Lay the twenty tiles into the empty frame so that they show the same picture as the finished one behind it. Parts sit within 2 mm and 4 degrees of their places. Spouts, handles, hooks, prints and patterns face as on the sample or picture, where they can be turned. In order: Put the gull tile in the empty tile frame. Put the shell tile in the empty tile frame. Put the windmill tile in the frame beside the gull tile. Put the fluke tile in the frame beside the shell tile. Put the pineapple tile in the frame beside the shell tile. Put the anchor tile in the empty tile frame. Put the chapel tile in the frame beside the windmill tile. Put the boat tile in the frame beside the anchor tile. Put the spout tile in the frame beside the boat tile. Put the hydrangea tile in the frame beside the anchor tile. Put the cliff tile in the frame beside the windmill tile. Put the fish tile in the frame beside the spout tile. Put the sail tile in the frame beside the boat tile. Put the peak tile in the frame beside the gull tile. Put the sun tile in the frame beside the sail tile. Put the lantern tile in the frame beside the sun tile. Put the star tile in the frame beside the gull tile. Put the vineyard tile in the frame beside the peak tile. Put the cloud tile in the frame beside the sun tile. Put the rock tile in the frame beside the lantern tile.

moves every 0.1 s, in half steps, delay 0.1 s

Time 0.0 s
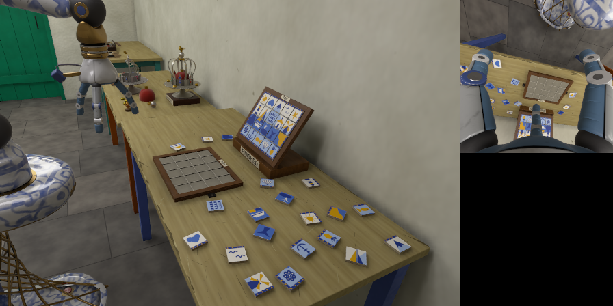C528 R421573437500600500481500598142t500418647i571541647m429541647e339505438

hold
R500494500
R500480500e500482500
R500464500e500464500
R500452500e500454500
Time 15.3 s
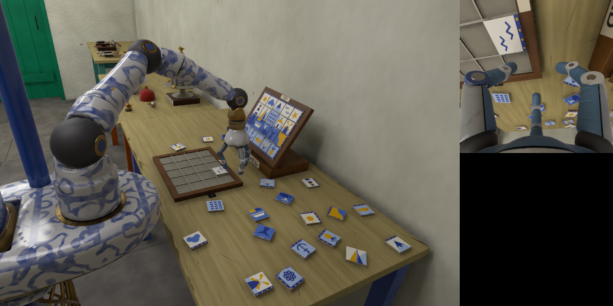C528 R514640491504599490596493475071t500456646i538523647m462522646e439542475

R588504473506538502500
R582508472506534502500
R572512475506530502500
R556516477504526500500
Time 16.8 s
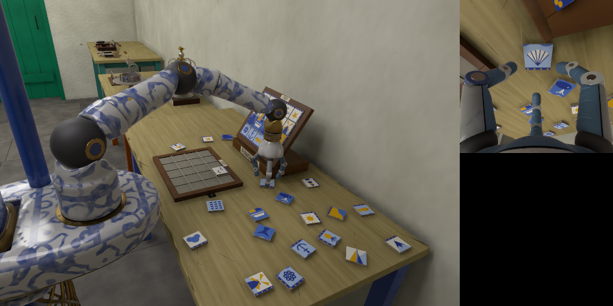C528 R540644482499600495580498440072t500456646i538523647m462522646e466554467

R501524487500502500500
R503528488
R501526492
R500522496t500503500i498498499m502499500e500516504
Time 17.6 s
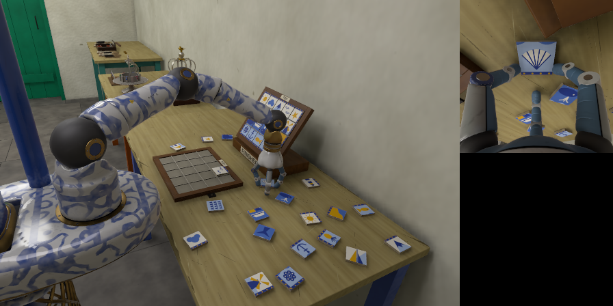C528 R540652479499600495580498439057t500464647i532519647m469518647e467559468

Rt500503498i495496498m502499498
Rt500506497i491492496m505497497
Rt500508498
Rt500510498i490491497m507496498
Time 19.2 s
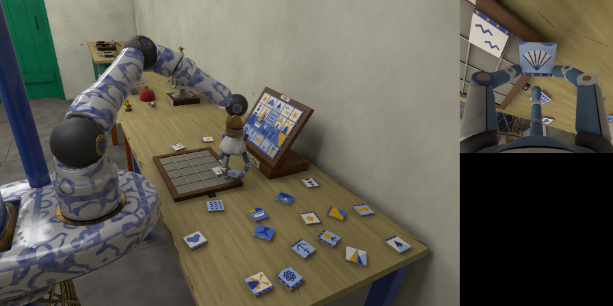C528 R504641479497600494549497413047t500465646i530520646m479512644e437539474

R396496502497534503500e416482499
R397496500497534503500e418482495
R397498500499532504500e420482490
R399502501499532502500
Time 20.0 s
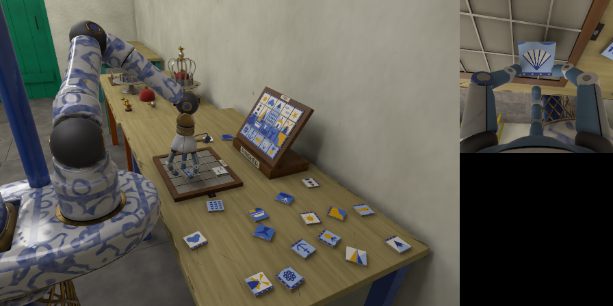C528 R461641480491599494504495400047t500464646i531519646m479512644e404531470

R451510500499516502500
R472510500499510502500
R489508500
hold
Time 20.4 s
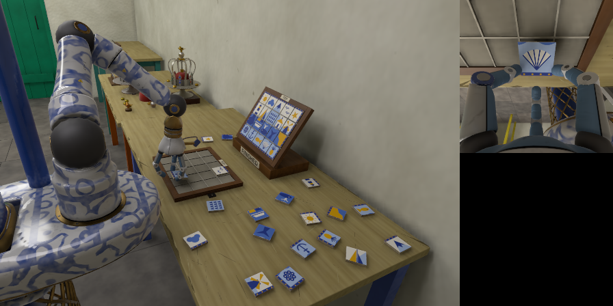C528 R452643480490599495493495400047t500464646i531519646m479512644e396531468

R498500499
hold
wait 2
R500502500500498500500
R499506497503496499500
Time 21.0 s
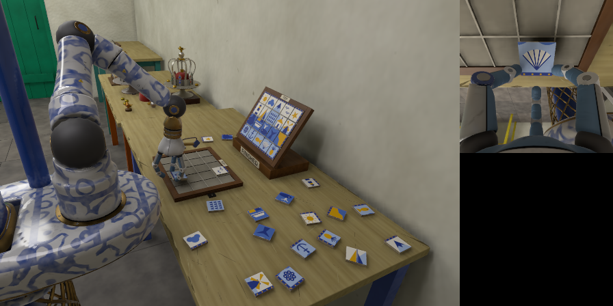C528 R452644480489599495494495400047t500464646i531519646m479512644e396531468

R499510497
R500512500t500507499i493492498
R502510501t500502500i498497500
R502508501t500499500i501500500
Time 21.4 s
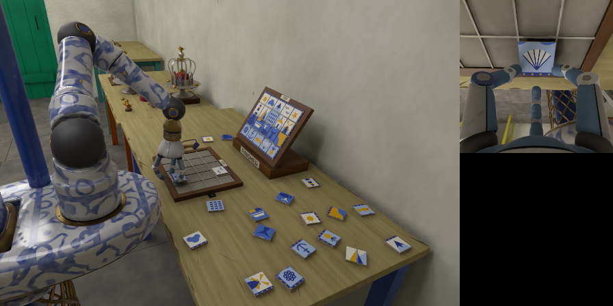C528 R451646480490599496495496400048t500464646i531519646m479512644e396532468

Ri501500500m499501500
R500502500t500498499i502501499m498501500
Rt500498499m497502500
R500498500t500495500i505502500m492504501
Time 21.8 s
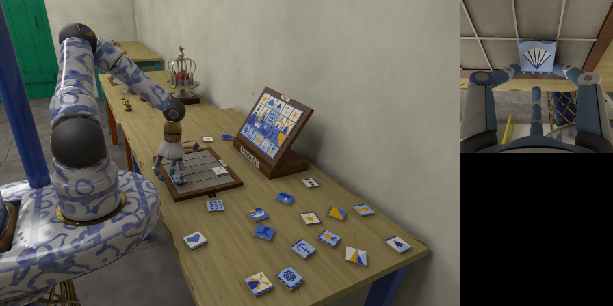C528 R452647480490599496495496400051t500462647i533520647m479512644e397533469

Rt500494500i506502500m487508502
R500496500t500496500i504501500m487507502
Rt500498500m491505502
Rm495503501
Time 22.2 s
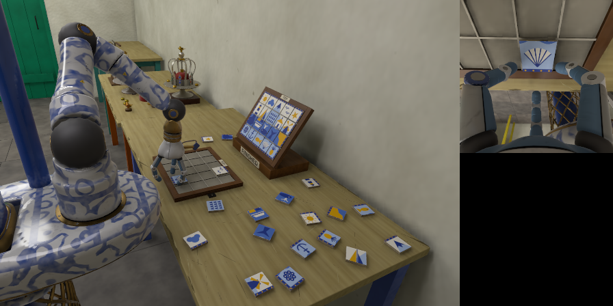C528 R452647480490599496495496400068t500456646i538522646m466520646e397532469

hold
hold
R508490490m499501500
R518478477
R531476459
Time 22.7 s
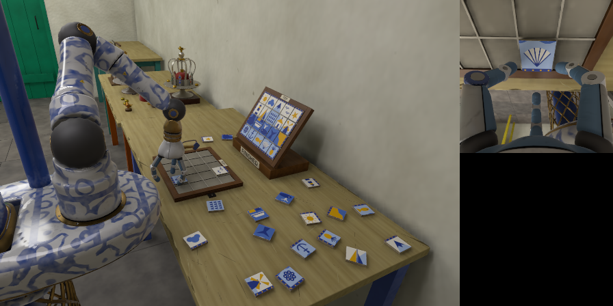C528 R452646479490599496495496400071t500456646i538522646m463522646e397532468

R543478442e532486500
R552482428499498502500
R560486420
R562490415
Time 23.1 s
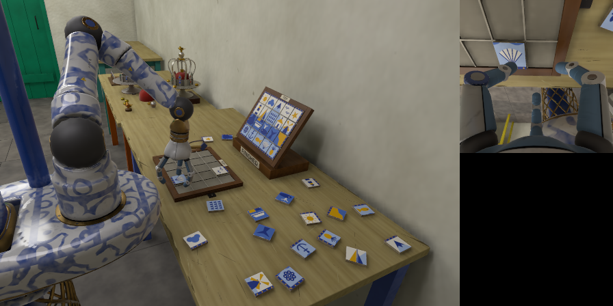C528 R460641468490599497496496400071t500456646i538522646m462522646e404528468

R562492415498500499500e567498505
R560494414e569504506
R559496416497498501500
R557496415
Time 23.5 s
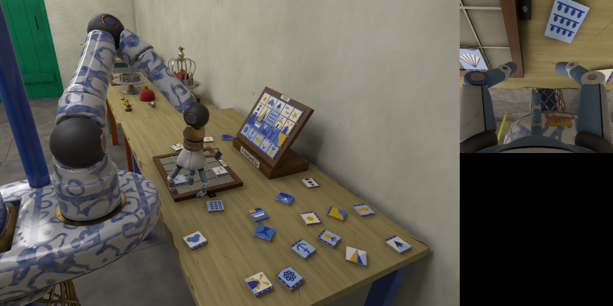C528 R474640450489599496496496400071t500456646i538522646m462522646e419526468

R558498413
R559498411e584510490
R556498413
R554500412498500499500
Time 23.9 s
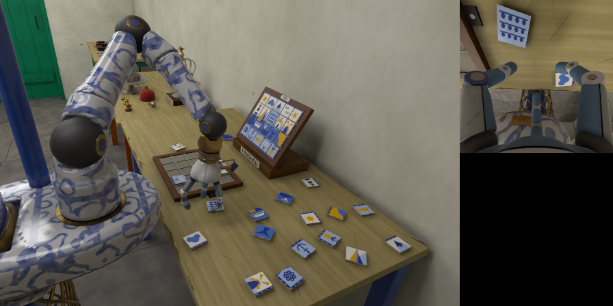C528 R486639431488599496497496400071t500456646i538522646m462522646e438527466

R554502412
R554502412497498501500e585520471
R553502409e584524467
R551504408e580522461
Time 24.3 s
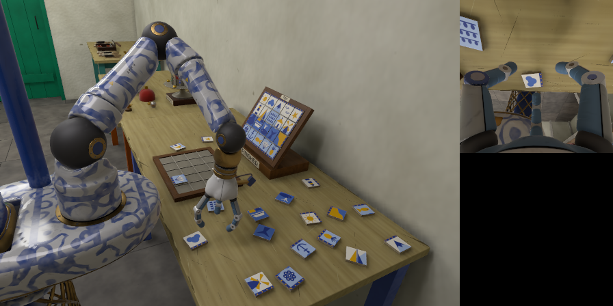C528 R498639413488599495497495400071t500456646i538522646m462522646e457530460

R549504408498500499500
R549504410
R548506411
R544508416e559526448
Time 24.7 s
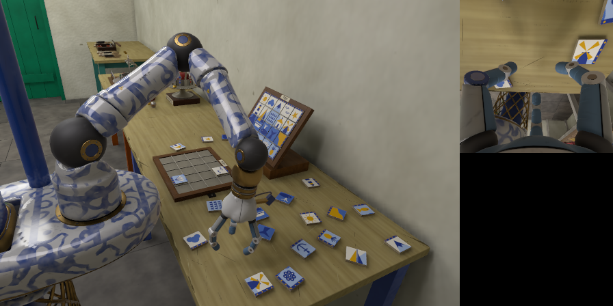C528 R509640393487599495498494400071t500456646i538522646m462522646e474534450

R538508425498498499500e551528453
R530508441e539522462
R522508455
R511508472
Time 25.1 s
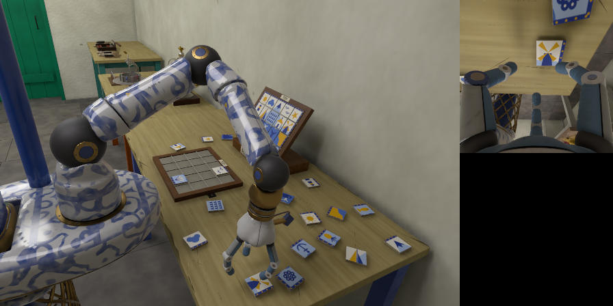C528 R517642377487599494499494400071t500456646i538522646m462522646e485540439

R505506487
R501504496
hold
hold
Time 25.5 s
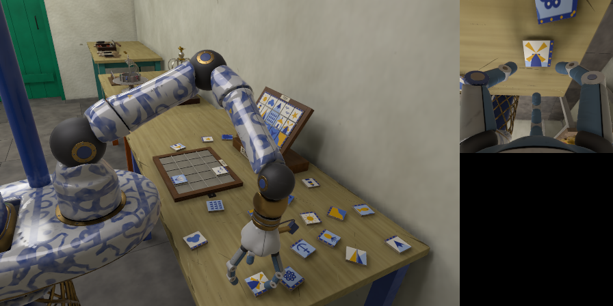C528 R519643373487599494499494400071t500456646i538522646m462522646e488541436

R500498500
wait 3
R497508497
R494518493
R495526491
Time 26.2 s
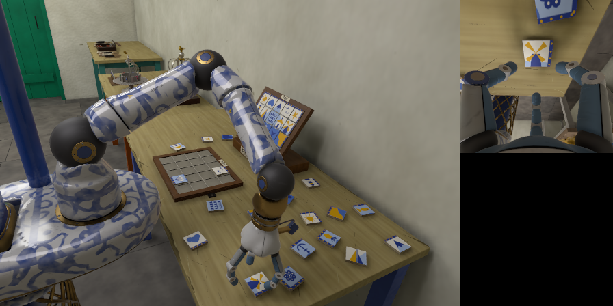C528 R518644373488599494499493400071t500456646i538522646m462522646e488541436

R495530491
R496528494
R497522497t500502500i498499500m502499500
R498514499t500508500i493496500m507496500
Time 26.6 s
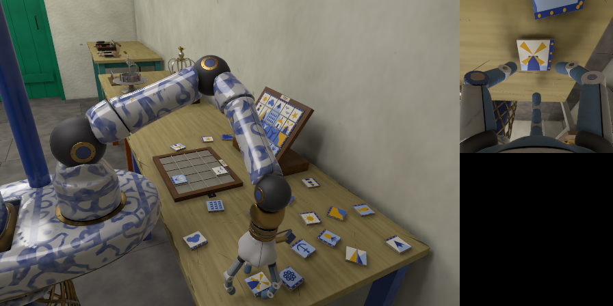C528 R517650371487599494499493400071t500456646i538522646m462522646e490544435

R500508500t500512500i490494500m510494500
Rt500511500i490494500m510494500
Rt500500499i499499500m501499500
Rt500502499i495495498m502498499
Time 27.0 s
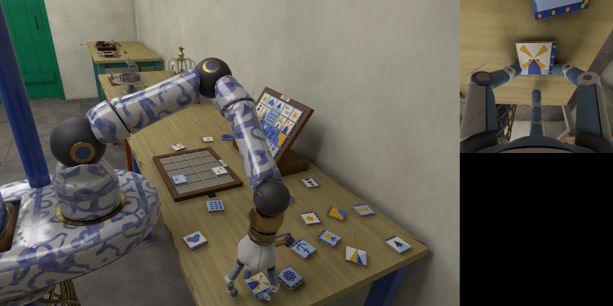C528 R517652371488599494499493400055t500464647i532520647m471517646e491545434

Rt500506498i491492497m505497498
Rm507496497
Rt500511498i490491497m508496498
R499498502
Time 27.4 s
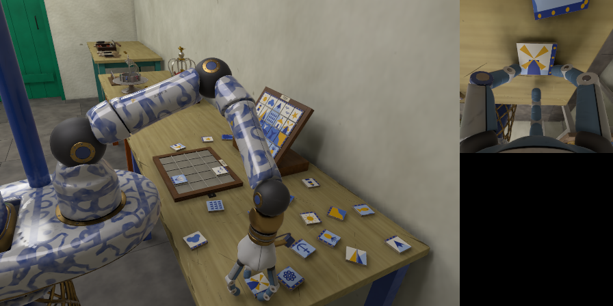C528 R517652371488599494499493400050t500463646i529519646m475514645e491545434

R497486507i491490497
R493472519i492488497
R486466542499502502500e469480539
R481466565e456478556
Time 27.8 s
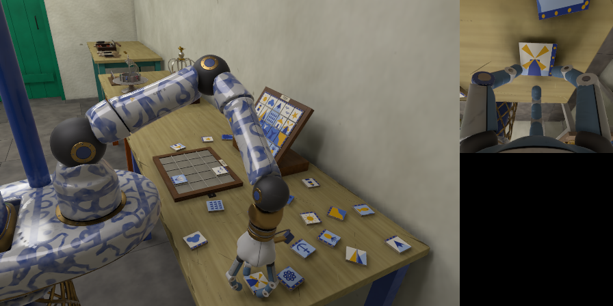C528 R517649373488599494499493400046t500465646i529520646m480512644e489543436

R476470583e444476564
R472476592499500502500
R468482597499502504500i492487497
R469484600
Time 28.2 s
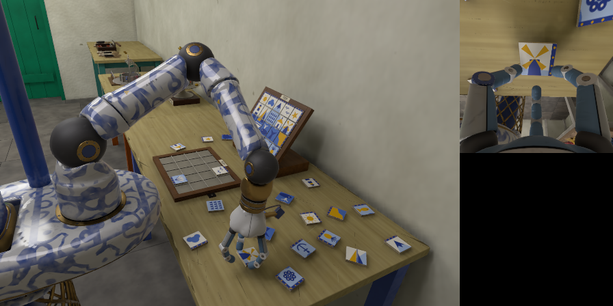C528 R511643389487599493498493400046t500465646i529520646m481512644e478538449

R470488598
R470490598499502504500e430494552
R469492600e429500549
R469494600e430498541
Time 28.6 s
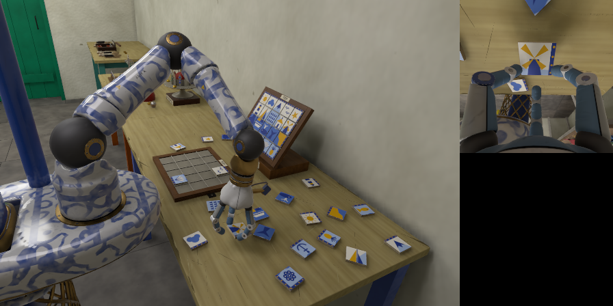C528 R505640410485599492497491400046t500465647i529519647m481512644e462535460

R470494598501500503500e433498534
R469496600500502504500e434500530
R469498600t500510497i492487496e436502526
R470498598e439504523
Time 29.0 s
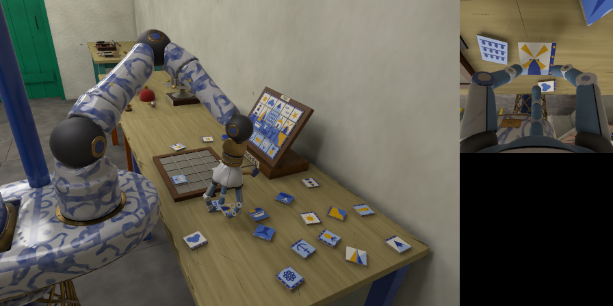C528 R498639432483598491496490401046t500465647i529519647m481512644e447535469

R470498598501502503500
R469500600t500508498i495489497m498501501
R469504600499502502500t500506499i496491498m496502501
R470504598499502502500e457516515
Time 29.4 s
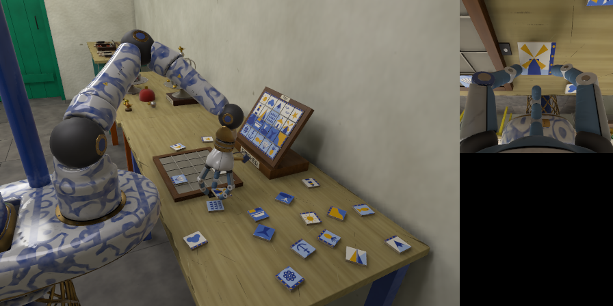C528 R491639453482598491495490401046t500465646i530519647m480512644e435536473

R473506590501500503500e466520515
R475508578501500503500
R479508563
R485508548
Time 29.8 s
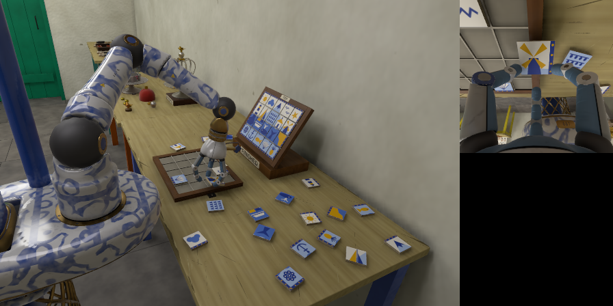C528 R485641472480597490495488401050t500464647i531518647m477513644e427540476

R493508529
R497508514
hold
hold
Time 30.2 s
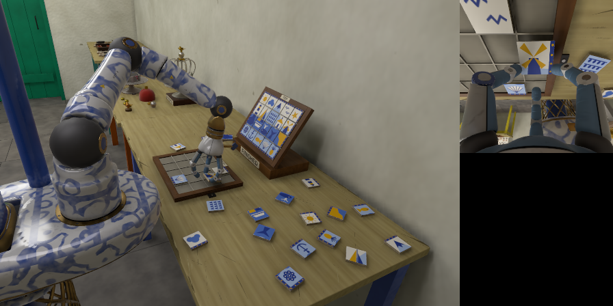C528 R483643479480597490495489401050t500464647i531518647m477513645e425541477

hold
hold
hold
R498504499507502488500
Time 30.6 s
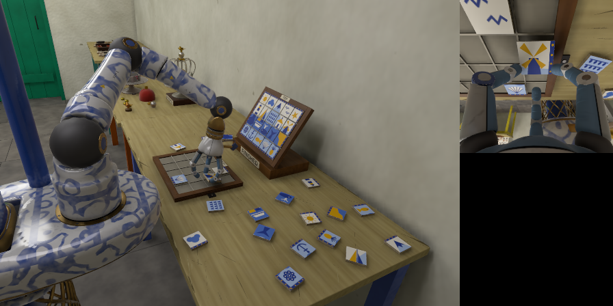C528 R483643479480597490495489401050t500464647i531518647m477513645e426541477

R494510500513504477500
R494512498511504483500
R499514497t500505498i495494498
R502512501t500502500i498498500
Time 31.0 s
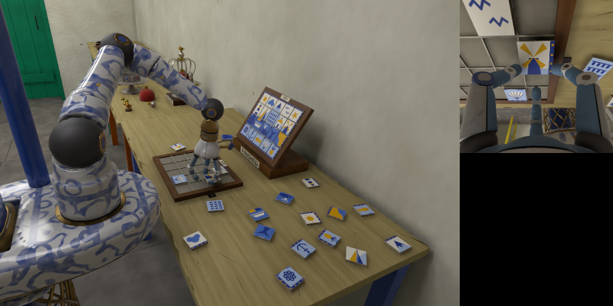C528 R482645479490599497492496400050t500464647i531518647m477514645e421539476

R502508501t500499500i501500500
R500504500t500499500i501500500m499501500
R500504500t500498500i502501500m498501500
R500500500t500496500i504502500m493504501
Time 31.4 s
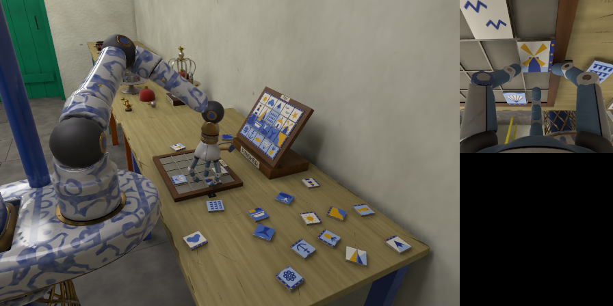C528 R483647479490599497492496400052t500463647i532519647m476514645e421540477

Rt500493500i507504500m488507502e495506502
Ri505503500m488507502
R500498500
hold
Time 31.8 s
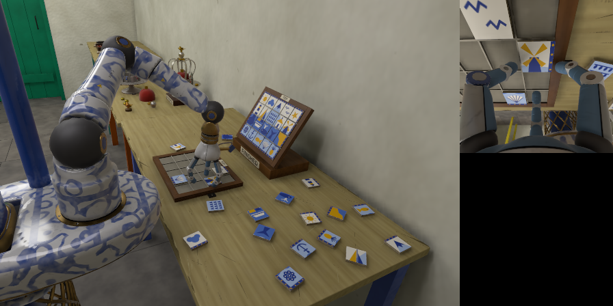C528 R483647479490599497492496400067t500457647i538522647m466520646e421541477

Rm498501500
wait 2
R506486491500504500500
R514474480500508500500
R531470461500516500500
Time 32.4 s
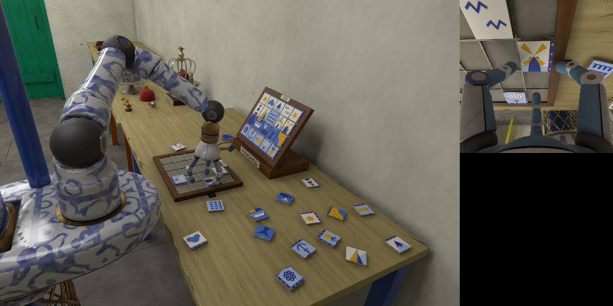C528 R483646479490599497491496401072t500456647i538522647m462522647e421540477

R546474443497524501500
R557480428497532501500e554498494
R562488419499536502500e565504493
R566492414499536502500e575508491
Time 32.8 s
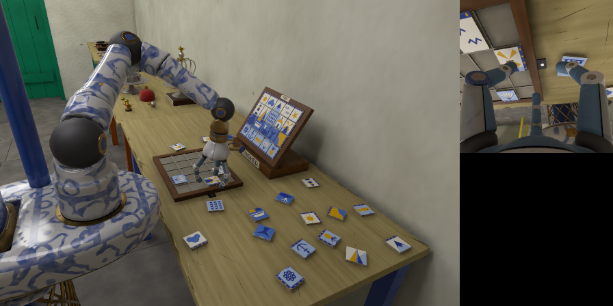C528 R490640470489599498478496403072t500456647i538522647m462522647e429537475

R568496415499536502500e580512489
R568498415497536501500e580512482
R566500414497538501500e582516479
R564504414500538500500e581522474
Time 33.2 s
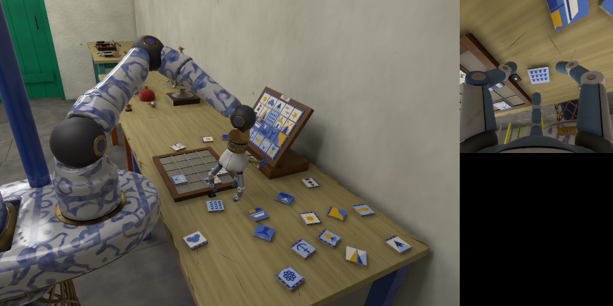C528 R506639450487599501450494414072t500456647i538522647m462522647e446539472

R563508417500536500500
R559510422500532500500
R551510432500530500500
R539512445500524500500
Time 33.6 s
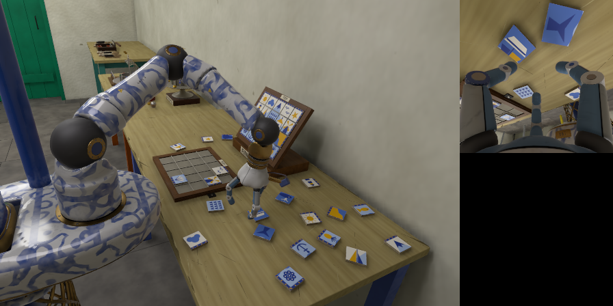C528 R520640433487599504429494430072t500456647i538522647m462522647e463544465

R530512458498518499500e538522481
R518510477498512499500e521518491
R506508490e510510497
Re502504501
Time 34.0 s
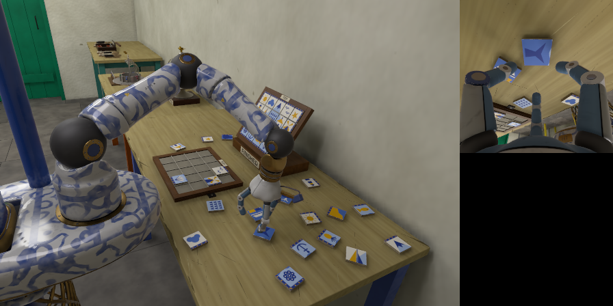C528 R526643423487599506420493441072t500456647i538522647m462522647e472548460

hold
hold
hold
R500500500
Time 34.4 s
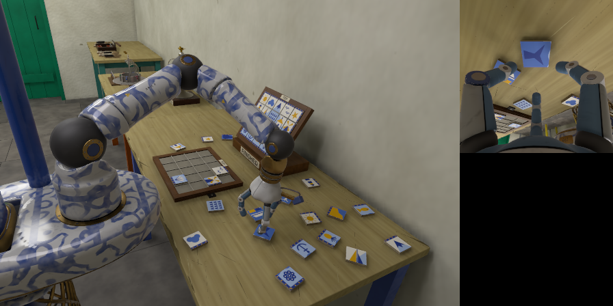C528 R526644423487599506419493441072t500456647i538522647m462522647e472548460

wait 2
R497508501
R493518502
R490526503
R490530503
R493528502
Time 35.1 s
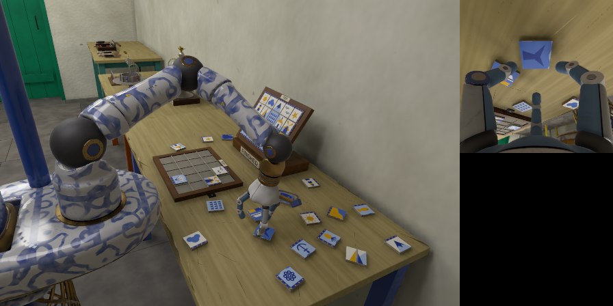C528 R525647424487599506419493441072t500456647i538522647m462522647e472550461

R497522501t500503500i497498500m502498500
R500514500t500509500i492496500m507496500
R500508500t500513500i489494500m510494500
Rt500512500i489494500m511494500
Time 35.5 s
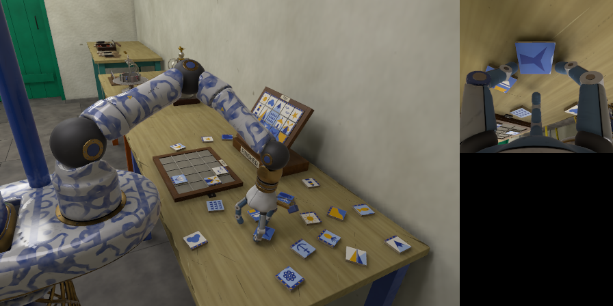C528 R524652424487599506419493441066t500459647i536521647m464520647e473552461

Rt500501499i497498499m502499499
Rt500503498i493495497m503499498
Rt500506497i490492496m505497497
Ri492492497
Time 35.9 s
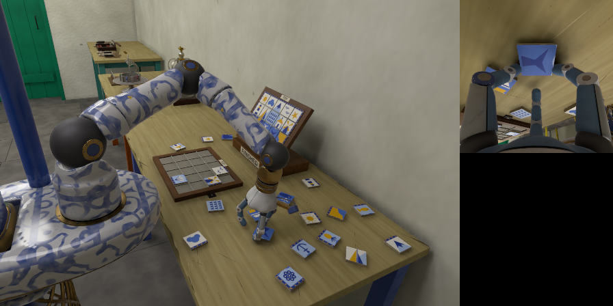C528 R524652424488599506419493441054t500463647i531520647m472516646e473552461

Rt500511497i490490496m507496498
R499498502i491489497
R495484507502494501500
R489470513502486501500t500510498i491488497
